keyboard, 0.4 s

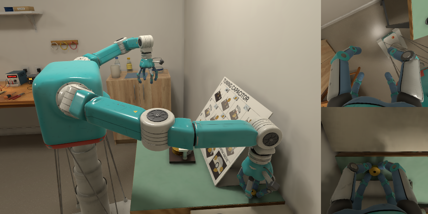R 272 506 509, 1 100 4, -74 -2 68, 25, tips 0 -19 123, 20 0 123, 0 20 123, -20 0 123. L -84 327 1197, 0 100 0, 46 0 -89, 80, tips 0 46 123, 47 0 124, 0 -47 124, -47 0 124. Base. Camera 1376, -1 39 92, 100 3 0

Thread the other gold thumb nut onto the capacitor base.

R> f3 x20 thumb 0 7 -6 index -13 0 -9 middle 0 -13 -9 ring 13 0 -9
